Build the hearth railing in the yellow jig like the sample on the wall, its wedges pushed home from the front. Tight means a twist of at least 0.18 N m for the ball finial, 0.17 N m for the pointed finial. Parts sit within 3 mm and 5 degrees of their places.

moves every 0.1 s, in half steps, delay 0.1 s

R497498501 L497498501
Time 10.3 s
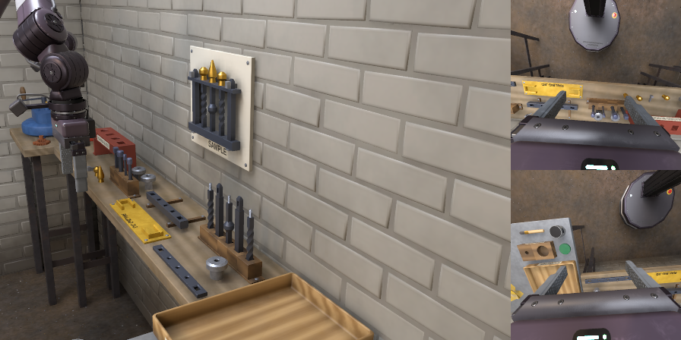C518 R413589487500600500447500585110e375476541 L360589634500600500448500585110e300472657

R497492501 L497494501
R496478501e502482501 L496480501e503484499
R496462501e503466499 L496464501e504466499
R496454501e503458499 L496454501e504458499
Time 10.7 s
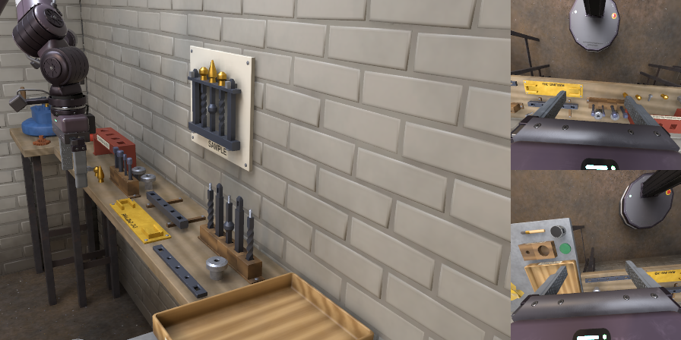C518 R413586487500600500447500585110e375475542 L360585634500600500448500585110e299470657

R496454501e500458500 L496454501e503460499
R497460501e503462499 L497460501e506462500
R497474501e508472496 L497476501e511472499
L497492501
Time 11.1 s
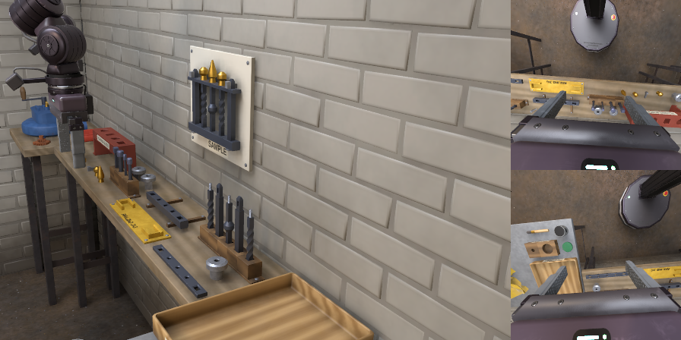C518 R413577487500600500447500585110e374465542 L360576634500600500448500585110e299461657

hold
hold
hold
R496496501
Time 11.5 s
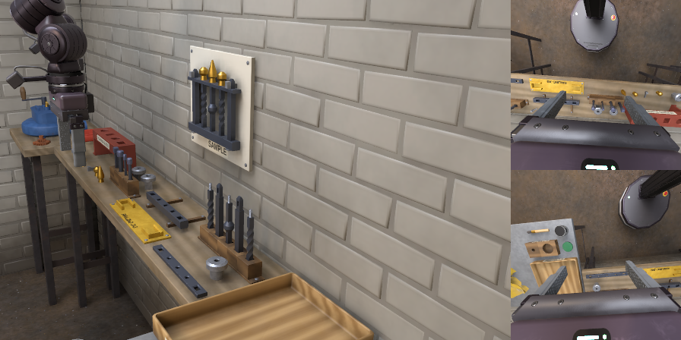C518 R413577487500600500447500585110e375464541 L360576634500600500448500585110e300459657

B502499499
B509495494
B519490486
B530484479
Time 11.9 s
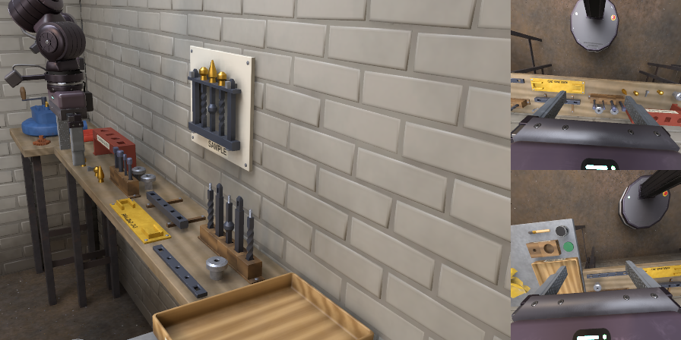C518 R414576486500600500449500586110e376464541 L362576634500600500449500586110e302459657

B537480474
B542477471
B542477471
B539478473
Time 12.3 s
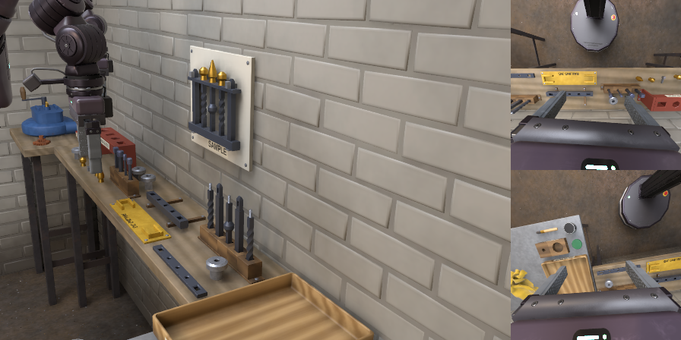C518 R427577476499600500456500590110e391464535 L388576628500600500456500590110e326460657

B532482477
B524487483
B513493491
hold
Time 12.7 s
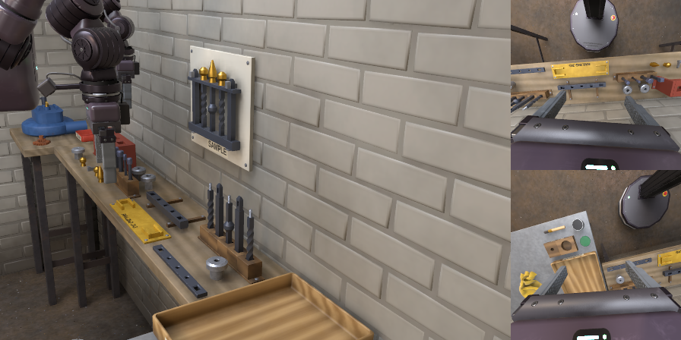C518 R435577468499600500462499592110e405464528 L406576621499600500462500592110e348459654

hold
hold
hold
hold
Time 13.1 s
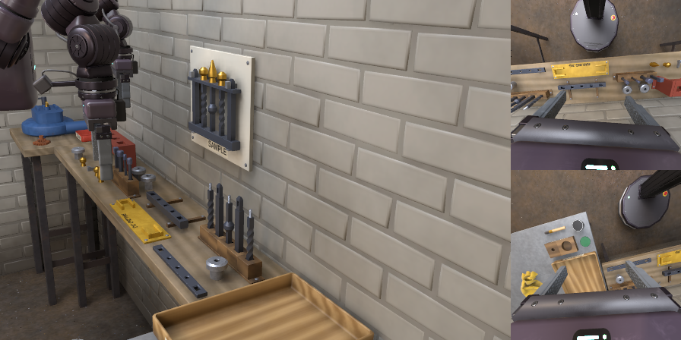C518 R433576468500600500462500592110e405463528 L404576622500600500462500592110e349459654

hold
hold
hold
hold
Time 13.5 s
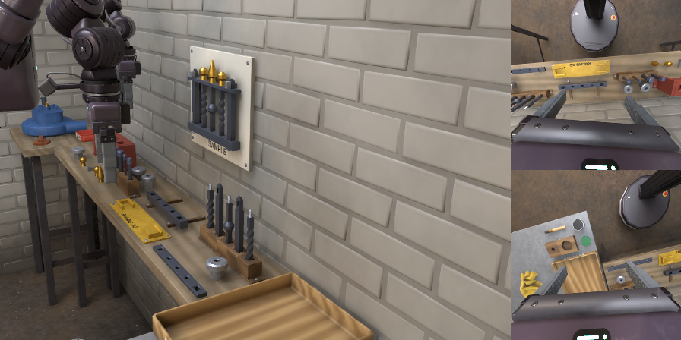C518 R435577468499600500462500592110e406464527 L406576621500600500462500592110e350459654

R497502514500494500460 L497510501500492500460
R507510528500486500460 L507524498500482500460
R519520549500474500460 L520546496500468500460
R528528568500464500500 L527566496500454500500
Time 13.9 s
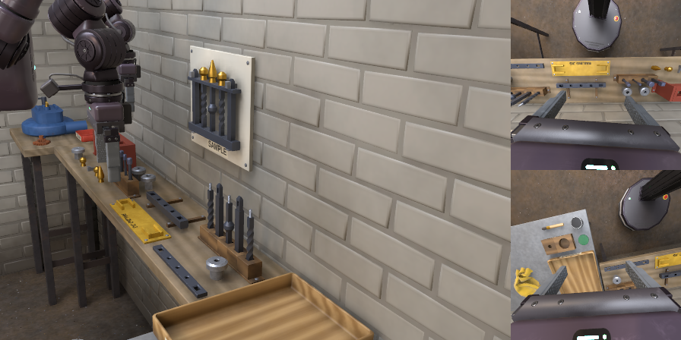C518 R436578472500600500455500589110e406464529 L407580621500600500453500588109e353461654

R529534584500456500460 L529578495501446498460
R529536590501454498460 L532584494501440498462e580576519
R528536592501452498463 L530584493499438497500e580600538
R530534592501452498500 L528584493499438497500e571610539
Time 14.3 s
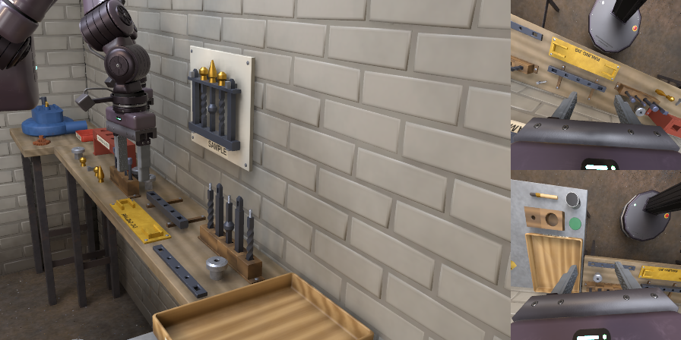C518 R443586490500600500428500569070e409467540 L415598620499600500420499560062e369473656

R534534592500452500500 L530586493501438498500e561606519
R538534589500452500500 L532586492501438498500e552606509
R541532586501452498500 L533586490501440498500e542600500
R545530587501452498500 L530586491500440500500
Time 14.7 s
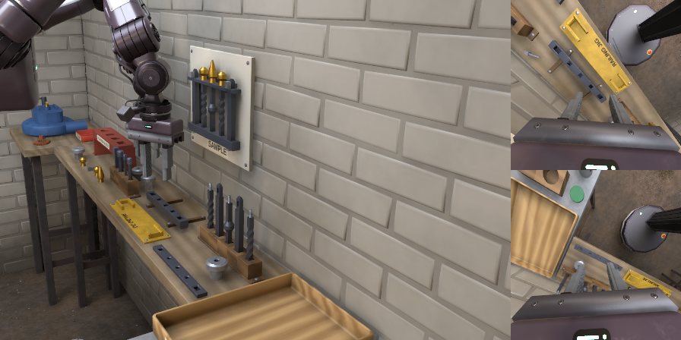C518 R451594511500600500407500537041e412473552 L422618618500600500401500516050e383497662

R546528587500452500500 L530584493500438500500
R547528586500452500500 L530584493501438498500
R549526586501452498500 L527580494501442498500
R551526587503452499500 L525570494499450497500
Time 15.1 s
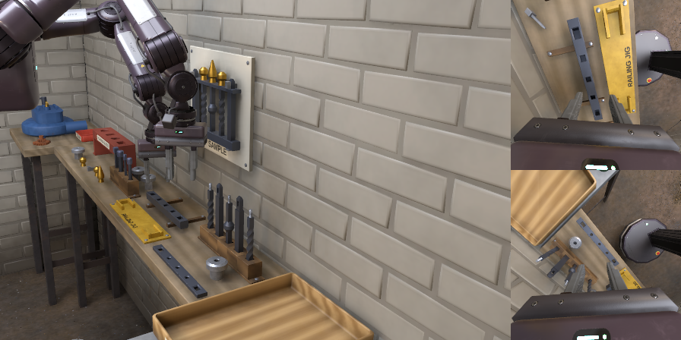C518 R462601530500600500400500501041e413480561 L430637616499600501405499469050e389517658

R550526584501452498500 L518548496499464497500
R548526584501454498500 L510528497501478498500
R547524579500456500500 L503512499501490498500
R541522571500460500500e516552522
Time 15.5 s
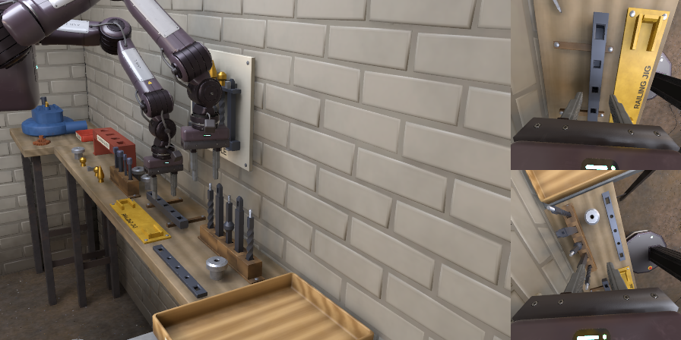C518 R473608549500600500406500465041e415488568 L433647615500600501415500447050e391529654

R529516552501472498500e513544519
R514508532501482498500
R506500515
hold
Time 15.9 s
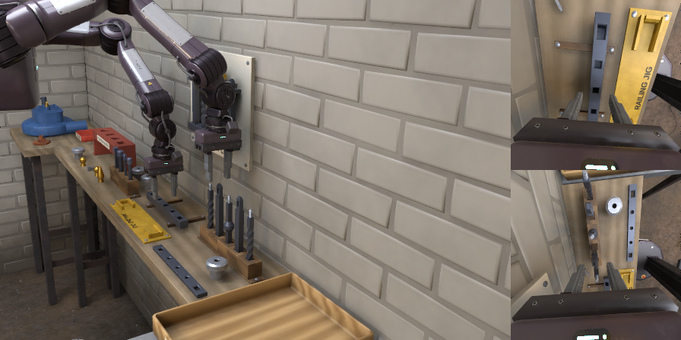C518 R479611559500600500415500447041e417496572 L434647616500600501415500447050e391529654

hold
hold
R498498499500500500500
hold
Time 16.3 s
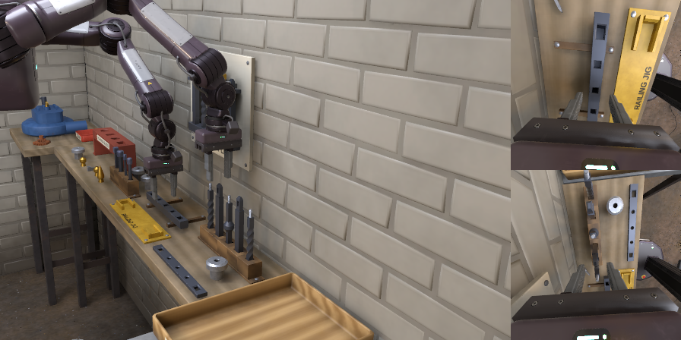C518 R479611559500600500415500447041e417496572 L434647616500600501415500447050e391529654

hold
hold
R496498501 L496496501
hold
hold
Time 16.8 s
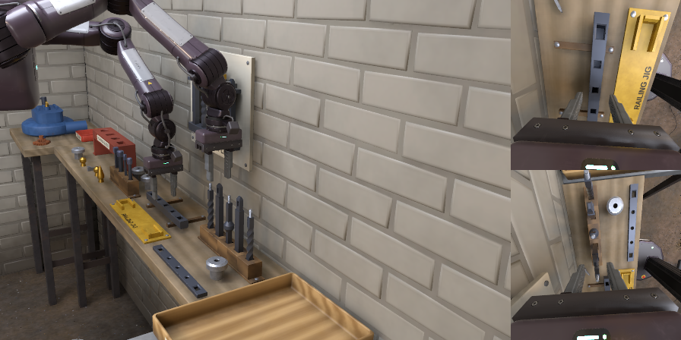C518 R479611559500600500415500447041e417496572 L433647616500600501415500447050e391529654

L497500501
L499506502
L501516498e499532496
L501530498e498544493
L500542500e496544488
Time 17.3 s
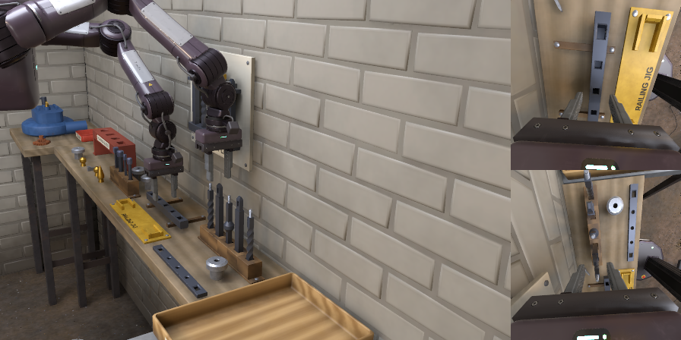C518 R479611559500600500415500447041e417496572 L434649615500600500415500447050e391532654

L501540498e497544484
L498530499e495536490
L497518501e496524492
hold
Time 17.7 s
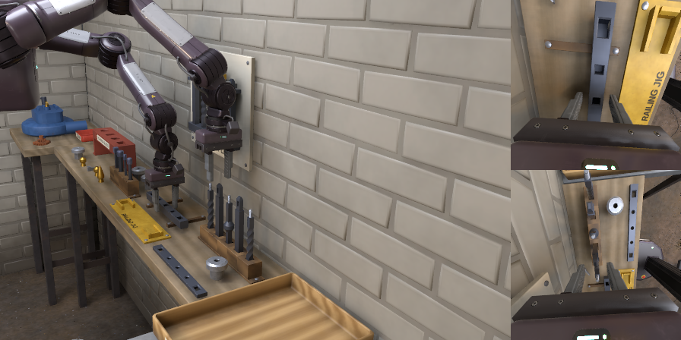C518 R480611559500600500415500447041e417496572 L434657615500600500415500447050e390540652

hold
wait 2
L497498501500500500460
L496498501500500500460
L496498501500500500460
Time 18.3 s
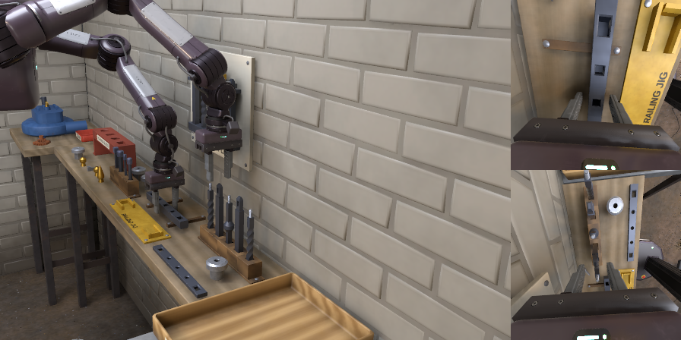C518 R480611559500600500415500447041e417496572 L435658615500600501415500447050e390541652

L497498501500500500460
L497498501500500500470
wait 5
L497488501
L496476499
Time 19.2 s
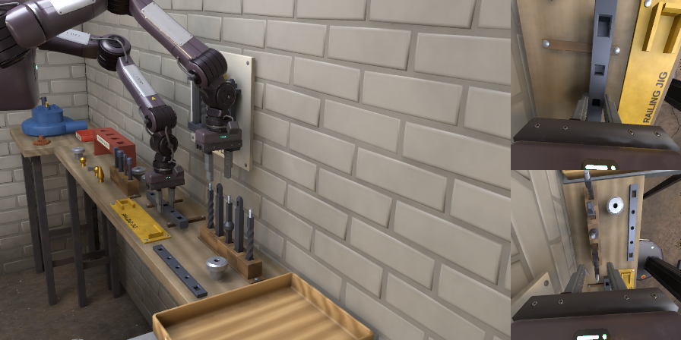C518 R480611559500600500415500447041e417496572 L434658615500600501415500447026e390541652

L489458494
L473450487
L452462473
L432486462
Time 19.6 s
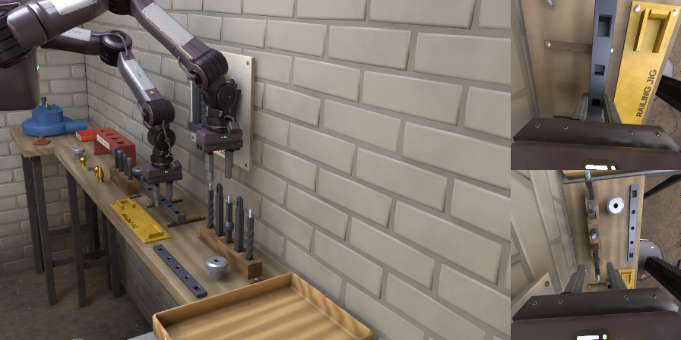C518 R480611559500600500415500447041e417496572 L432652614500600501415500447026e390537655

L431504462
L439508467
L458504475
L472500484
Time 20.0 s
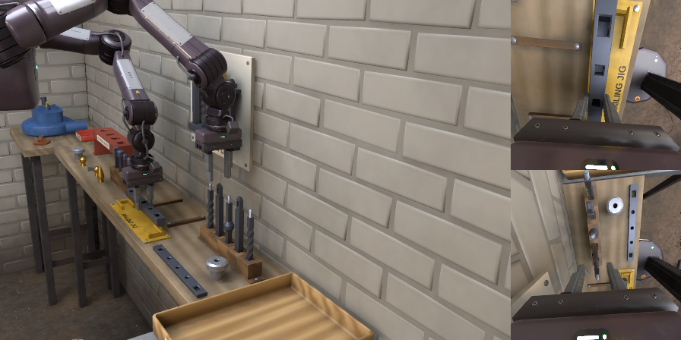C518 R479611559500600500415500447041e417496572 L418653606500600501415500447026e389538656

hold
L494492500
R496498501
hold
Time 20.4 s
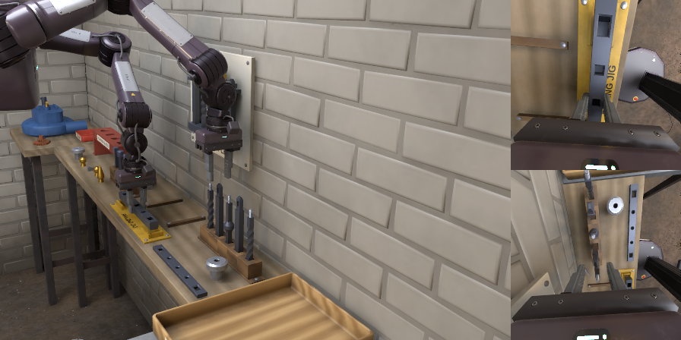C518 R480611559500600500415500447041e417496572 L415654603500600501415500447026e389539656

hold
L498498499
L500504500
L498504499
L497504501
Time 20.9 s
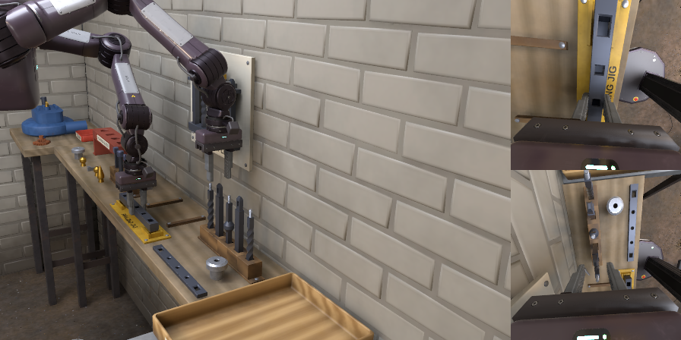C518 R480611559500600500415500447041e417496572 L415656603500600501415500447026e389540655

L497504501
L497504501
L497504501
L497504501
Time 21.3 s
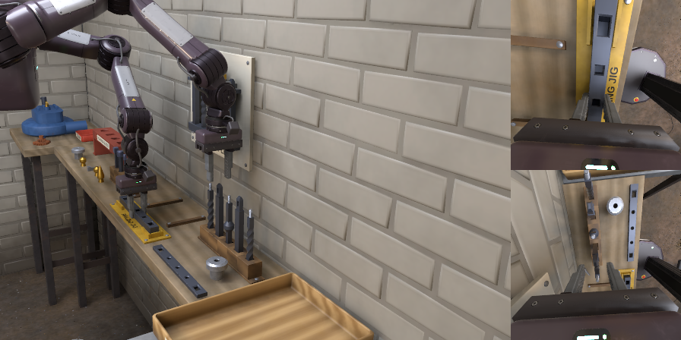C518 R480611559500600500415500447041e417496572 L415659603500600501415500447026e389542654

hold
hold
L497504501500500500519
hold
hold
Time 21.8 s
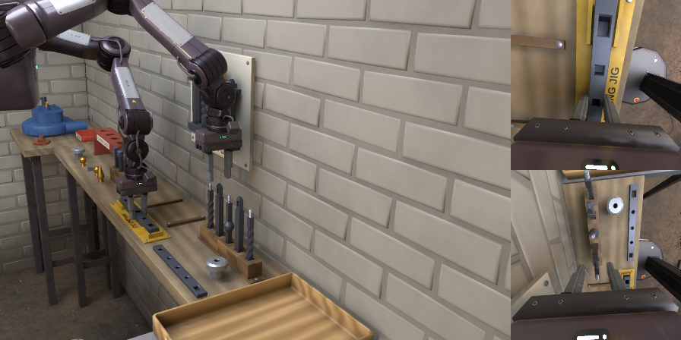C518 R479611559500600500415500447041e417496572 L415659603500600501415500447026e389543654

hold
hold
L496498501
R496498501 L496496501
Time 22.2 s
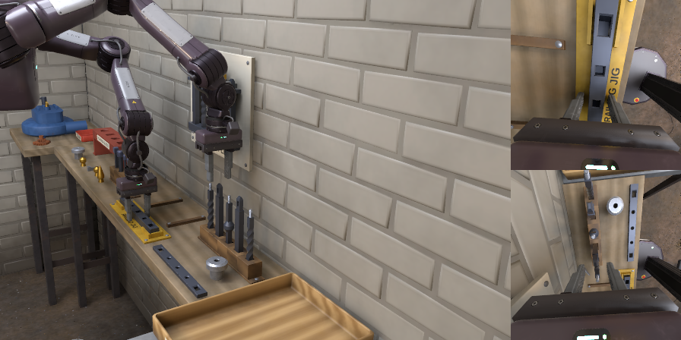C518 R480611559500600500415500447041e418496572 L416660603499600501415500447045e389543654

R497508501 L495486503
R500524500500502500500 L494476504
R500542500e516544503 L488462511500494500500
R500556500e517556506 L480450521500488500484
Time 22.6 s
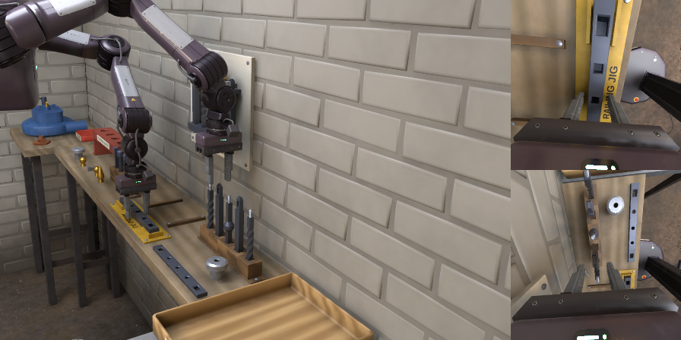C518 R480614559500600500415500448041e419498571 L415657604500600501415500447045e389541655

R495558503e516552501 L464438537500482500500
R496548501e513544500 L449428550502474501500
R496534501e510542501 L439426562500470500500
R496522501 L435432567500468500500
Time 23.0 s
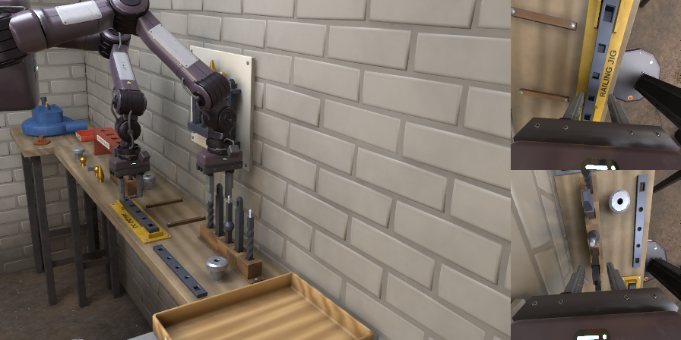C518 R480627559500600500415500448041e421509573 L408644611500600501424500435044e385533667

R497510501 L436442569500468500500
L442452565500470500500
L459468547502478501500
R498498499500500500460 L473482529501486503500
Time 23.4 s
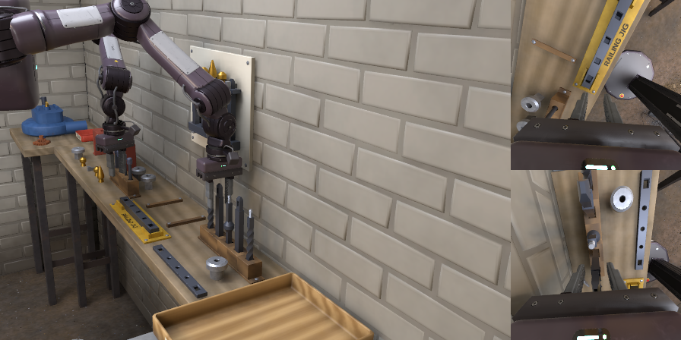C518 R480630559500600500415500448041e422512573 L394631626500600500441500419029e373525686

L487492513
hold
hold
R496498499
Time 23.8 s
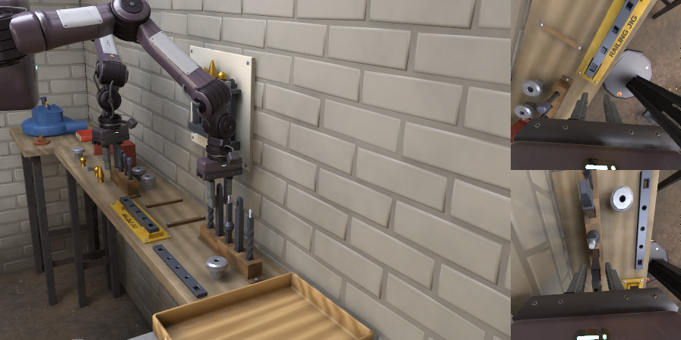C518 R480630559500600500415500448027e422512573 L391629630499600501447500415029e369524690

hold
hold
hold
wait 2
R494496498 L497498497
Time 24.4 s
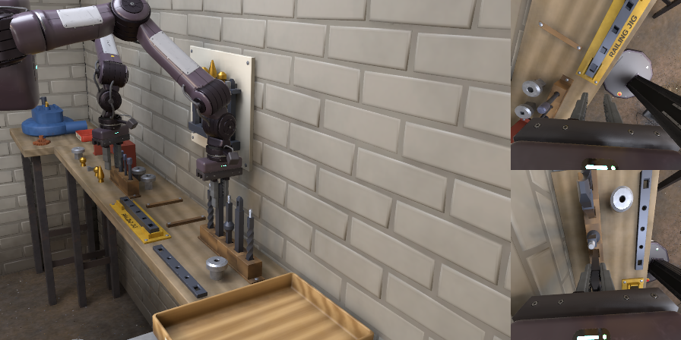C518 R480630559500600500415500448014e422512573 L391629629499600501446500416029e369524689

hold
hold
hold
R498482499 L490496511501496498500
R498468499 L481492525501490498500e478490520
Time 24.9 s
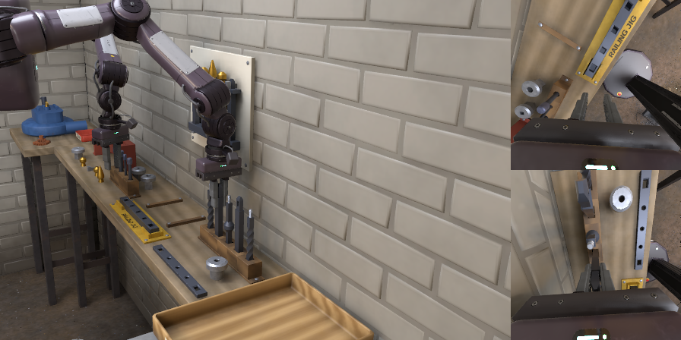C518 R479630559500600500415500448014e422512573 L391629629499600501446500416029e369524689

R496452501e501490498 L465486547500482500500e453484539
R496438501e488470504 L452484566500474500500e424486555
R493428496e485460501 L440486583500470500500e400490565
R489428484e485458499 L438490591500468500500e378492560
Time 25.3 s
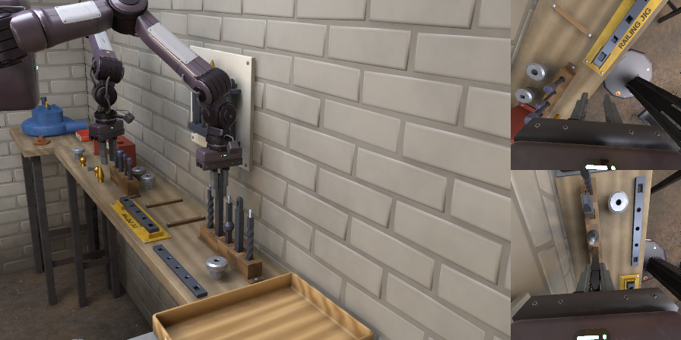C518 R480621559500600501415500448014e419506575 L384626639499600501458501409029e359521697

R478440452e491466495 L439496593500468500500e359512554
R469454424e498474489 L441498594500468500500e347522539
R468464409e504480482 L438500595500466500500
R469468403e510484476 L441504594502466501500
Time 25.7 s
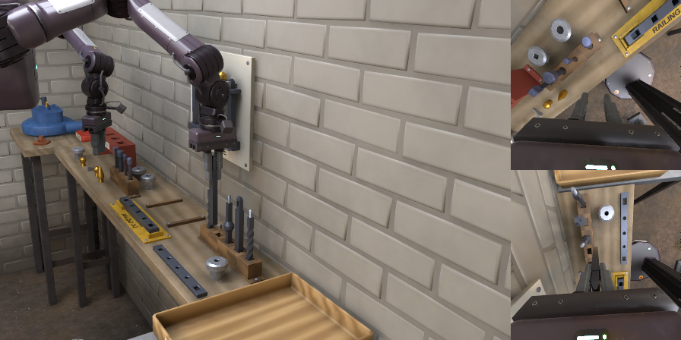C518 R476608549500600500415500448014e416498574 L371625660500600500482500402029e327523709

R476468401e515484469 L445510595502466501500
R482470403e519490462 L446518596502466501500
R488468410e520492458 L449526595500464500500
R495470420e518490460 L452536593500464500500
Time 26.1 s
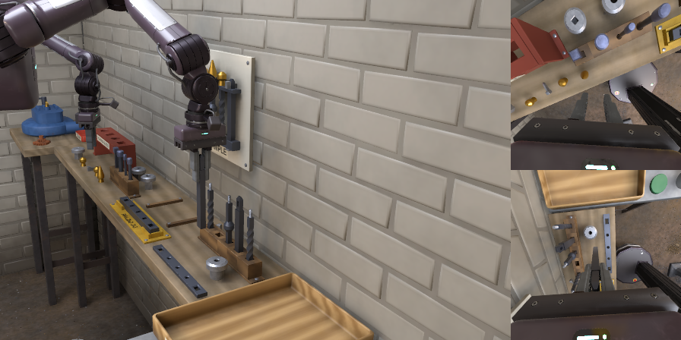C518 R471601528500600501415500448014e419494568 L358628681500600500508500400029e296526706

R497476440e513492467 L455546590502466501500e465498486
R498486463e509496480 L460552588502468501500
R499492483 L464556583500468500500
L470554576501470498500
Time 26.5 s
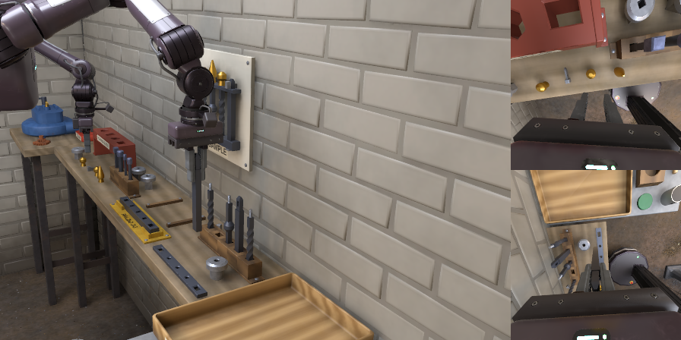C518 R470597515500600501415500448014e422492561 L348638701499600500534500406029e286527702

L475544561503476499500
L481532544503484499500
L487522527500488500500
L490512516500492500500
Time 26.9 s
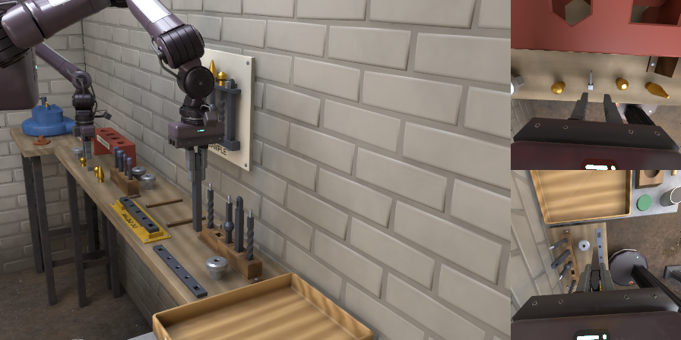C518 R470596515500600500415500448014e422492561 L342648716500600500551500414029e289527703

L496504507
L497500501
hold
hold
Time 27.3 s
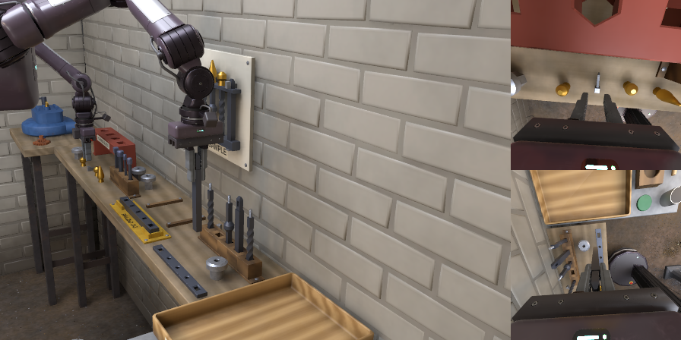C518 R470596515500600500415500448014e422492561 L341650718500600500554500416029e290527703

hold
hold
R499498496 L499498496
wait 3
R499498497
R501498492
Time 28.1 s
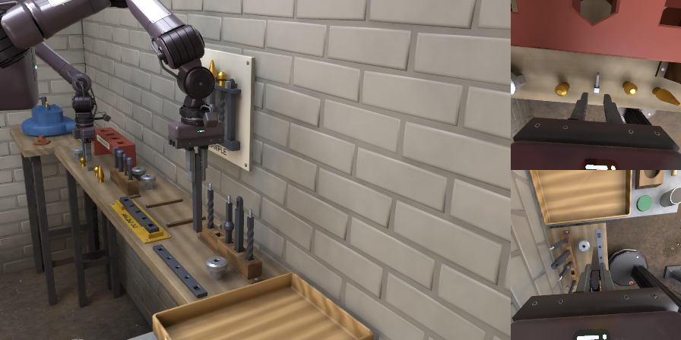C518 R471597514500600500415500448014e422492560 L341650718500600500554500416029e290527703

R505500480498502499500
R507502467496504499500
R511504455496504501500e519524481
R517504444495504503500e525534475 L499496497
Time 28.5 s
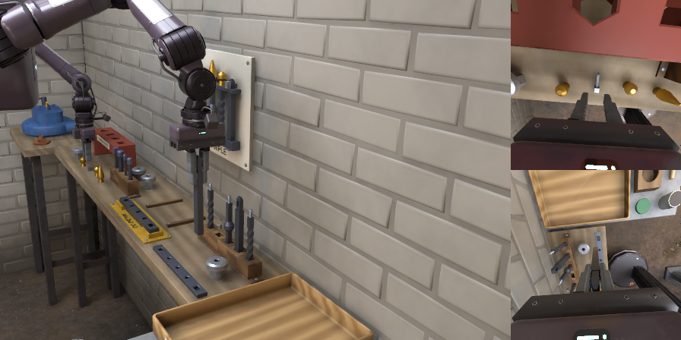C518 R472597511500600499414499449014e424494558 L341650718500600500554500416029e290527703

R517506436493504502500e526534467
R519504426491502501500e525534462
R519500418491500501500e525538456
R519496413491500501500e524538449 L498498499500498500500
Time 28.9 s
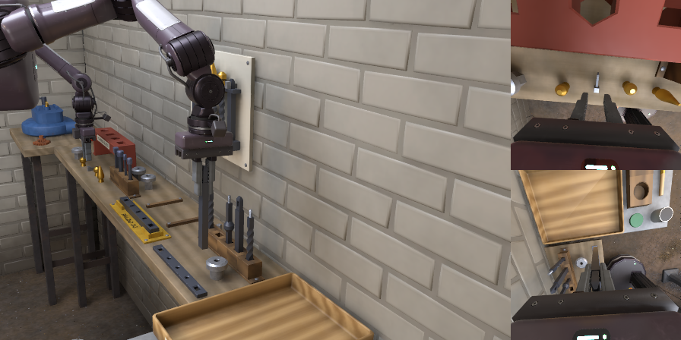C518 R476599497498600494413495451014e430501552 L341650718500600500554500416029e290527703

R518492409489498501500e522542446
R521486408487494502500e519542443
R521482406487492502500e515538437 L499500497
R521476408487488502500e510536438
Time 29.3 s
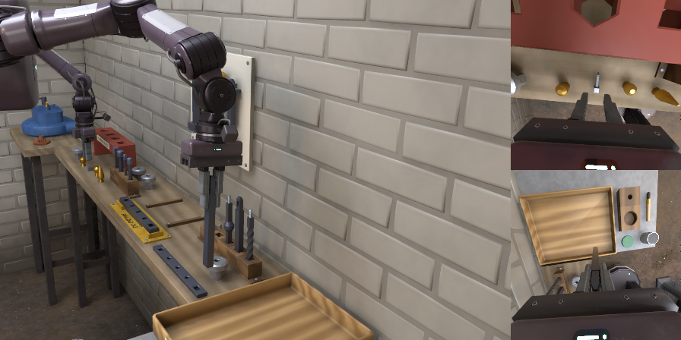C518 R482598477497599485414490450014e435510540 L341650718500600500555500416029e290528703

R521470412487484502500e506534439
R524466417485480499500e502536437
R527462420485474499500e498530438
R534454423483464501500e494522437
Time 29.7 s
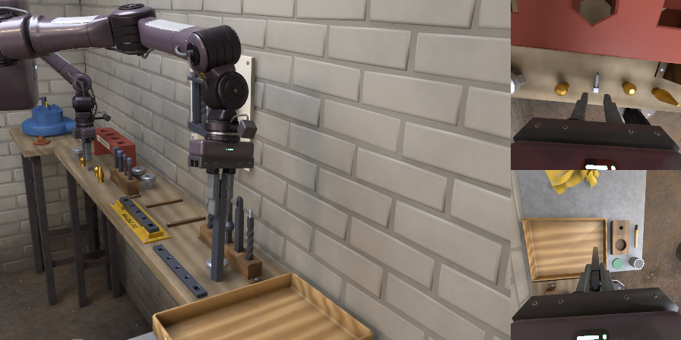C518 R488592458498597475421484442014e436518526 L341650718499600500554500416029e290527704

R555440419475444498500e495520447
R565440438472430495500e497518478
R556460472477440494500e504530508
R541476497484458492500e502544518
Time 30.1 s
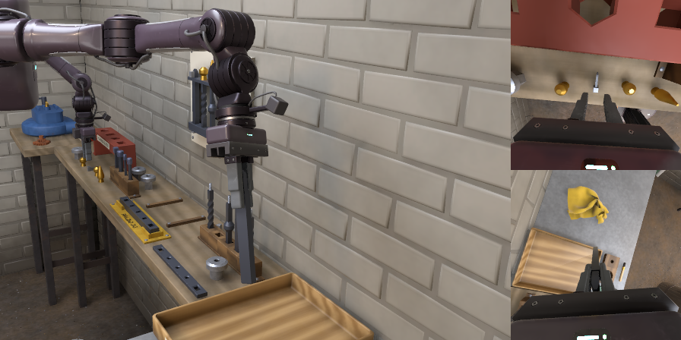C518 R500581441513592462449473418014e435522516 L341650717500600500554500416029e290528703

R527486507489470494500e501550511
R517492506493478496500e497550503
R511496504495482496500e492554497
R511498506495482496500e491556497
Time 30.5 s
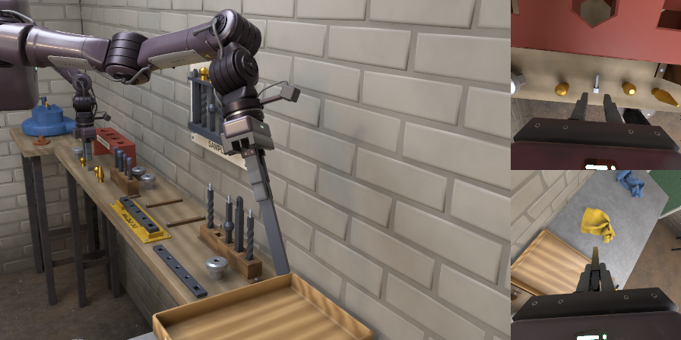C518 R507579442527587459470467410014e435532518 L341650718500600500554500416029e290528703

R514500513493480496500e488560498
R521506520492474493500e485566508
R523512527492470491500e481568513
R518516527492472491500e478566514 L497500501
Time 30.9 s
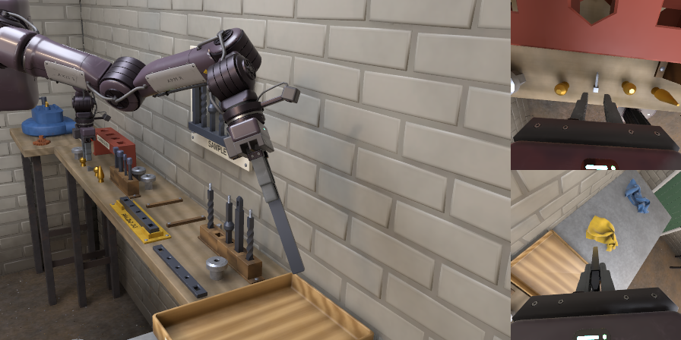C518 R511580444536585461484464408014e433546518 L341650717499600500554500416029e290528703

R513518525492474493500e477562513
R509522524494476494500e474556514
R505524523496478492500e475550517
R503524522496482492500e477544520
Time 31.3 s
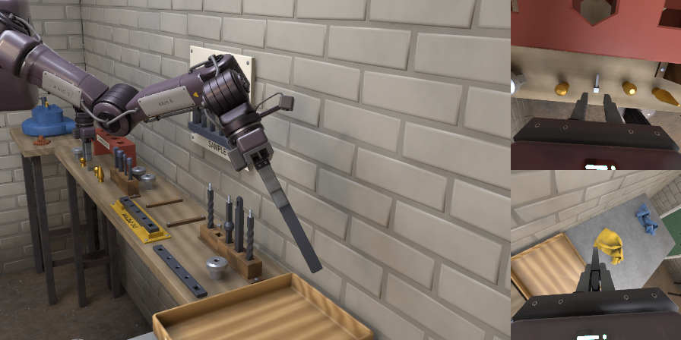C518 R515585450548581466502460408014e427560520 L341650718499600500554500416029e290528703

R499522521496484494500e481536519
R499518516497488495500e483526518
R497514514497490495500
R495508509497494497500
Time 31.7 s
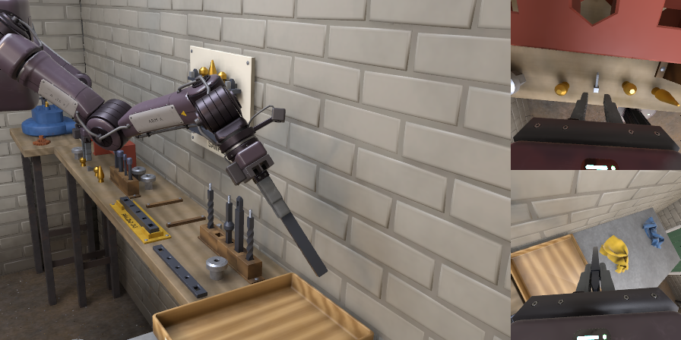C518 R516591455556578471512458410014e422569524 L341650718499600500554500416029e290528703

R496504505499496497500
R497500501
hold
hold
